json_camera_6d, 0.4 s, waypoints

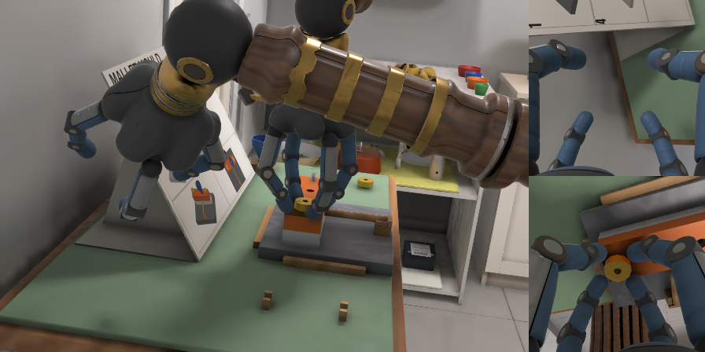R 62 36 1061, -7 94 32, 93 -5 36, 39, tips 0 -30 179, 30 0 178, 0 29 179, -29 0 179. L -160 -21 887, -39 37 84, 92 24 32, 99, tips 0 59 179, 59 0 179, 0 -59 179, -59 0 179. Camera 470, 8 -94 -32
{"right": {"position": [0.062, 0.036, 1.061], "rotation": [-0.357, -0.326, 0.875, 0.931, -0.050, 0.361], "gripper": 0.039, "thumb": [0.000, -0.030, 0.179], "index": [0.030, 0.000, 0.178], "middle": [0.000, 0.029, 0.179], "ring": [-0.029, 0.000, 0.179]}, "left": {"position": [-0.160, -0.021, 0.887], "rotation": [0.081, -0.899, 0.431, 0.919, 0.235, 0.317], "gripper": 0.099, "thumb": [0.000, 0.059, 0.179], "index": [0.059, 0.000, 0.179], "middle": [0.000, -0.059, 0.179], "ring": [-0.059, 0.000, 0.179]}}

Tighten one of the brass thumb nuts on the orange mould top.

{"right": {"position": [0.062, 0.035, 1.061], "rotation": [-0.694, -0.281, 0.663, 0.716, -0.178, 0.675], "gripper": 0.039, "thumb": [0.000, -0.030, 0.179], "index": [0.030, 0.000, 0.179], "middle": [0.000, 0.030, 0.179], "ring": [-0.029, 0.000, 0.179]}, "left": {"position": [-0.160, -0.020, 0.886], "rotation": [0.082, -0.898, 0.432, 0.919, 0.236, 0.317], "gripper": 0.099, "thumb": [0.000, 0.059, 0.179], "index": [0.059, 0.000, 0.179], "middle": [0.001, -0.060, 0.179], "ring": [-0.059, 0.000, 0.179]}}
